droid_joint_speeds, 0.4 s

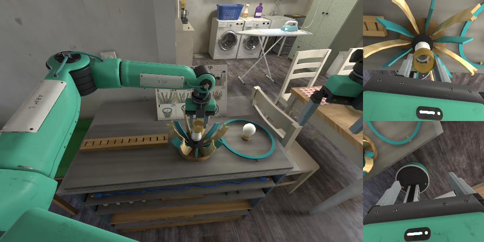R joints 122 56 -101 113 -68 98 -124, 499 -280 338, 0 0 -100, 0 -100 0, 110. L joints 99 24 -101 94 -82 82 -100, 595 62 165, -1 0 -100, 20 -98 0, 46. Torso joints 667. Base. Head 14 42. Camera 137 19 604, 72 18 -67, 24 -97 0

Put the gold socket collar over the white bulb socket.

[0.00, 0.00, 0.00, 0.00, 0.00, 0.00, 0.00, 0.00, 0.00, 0.02, 0.00, 0.01, -0.01, 0.00, 0.00, 0.64, 0.000, 0.000, 0.000, 0.000, 0.00, 0.00]
